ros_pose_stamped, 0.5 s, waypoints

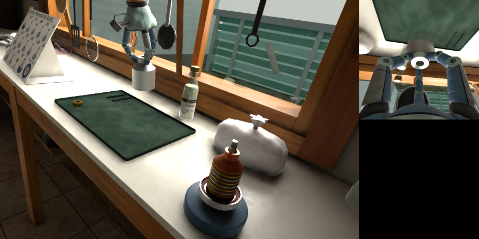R 459 268 217, 23 14 -96, -16 98 10, 32, tips 0 -22 147, 22 14 146, -20 12 146. Base. Camera 326 -441 351, 34 84 -41, 94 -30 16
pose: {position: {x: 0.4586, y: 0.2681, z: 0.2169}, orientation: {x: -0.073, y: 0.988, z: 0.061, w: 0.122}}
gripper: {position: 0.0321}
thumb: {thumb_x: 0.0000, thumb_y: -0.0224, thumb_z: 0.1466}
index: {index_x: 0.0224, index_y: 0.0138, index_z: 0.1463}
middle: {middle_x: -0.0205, middle_y: 0.0116, middle_z: 0.1461}
base: {forward: 0.0000, left: 0.0000, turn_left: 0.000}

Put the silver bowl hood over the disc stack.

pose: {position: {x: 0.4951, y: 0.1006, z: 0.2735}, orientation: {x: 0.100, y: 0.985, z: 0.039, w: 0.135}}
gripper: {position: 0.0176}
thumb: {thumb_x: 0.0000, thumb_y: -0.0104, thumb_z: 0.1419}
index: {index_x: 0.0087, index_y: 0.0050, index_z: 0.1405}
middle: {middle_x: -0.0082, middle_y: 0.0046, middle_z: 0.1405}
base: {forward: -0.0001, left: 0.0000, turn_left: 0.000}
